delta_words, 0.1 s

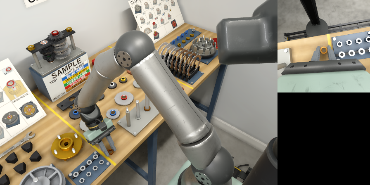R -143 801 492, 34 87 -37, -72 0 -69, 24. Base. Camera 816, -2 70 72, 100 3 0

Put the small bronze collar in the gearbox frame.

R near 1 tipaway 0 close 11
